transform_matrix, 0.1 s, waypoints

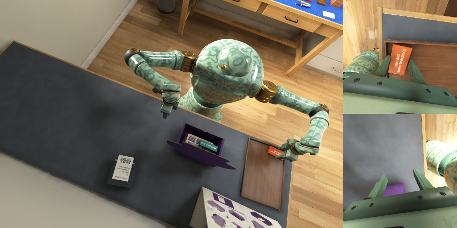R 470 -231 921, 0 2 -100, -100 1 0, 70. L 419 458 837, 0 1 -100, 99 -12 0, 48. Base. Camera 848 -160 1780, -39 -5 -92, -36 93 10
right matrix: -0.007 -1.000 0.002 0.470 -1.000 0.007 0.016 -0.231 -0.016 -0.002 -1.000 0.921; gripper: 0.070
left matrix: 0.118 0.993 0.002 0.419 0.993 -0.118 0.008 0.458 0.008 0.001 -1.000 0.837; gripper: 0.048
base: 0.000 0.000 0.000

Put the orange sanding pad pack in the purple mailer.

right matrix: -0.012 -1.000 0.002 0.470 -1.000 0.012 0.013 -0.231 -0.013 -0.002 -1.000 0.920
left matrix: 0.104 0.995 -0.003 0.419 0.995 -0.104 0.005 0.458 0.004 -0.003 -1.000 0.828; gripper: 0.043
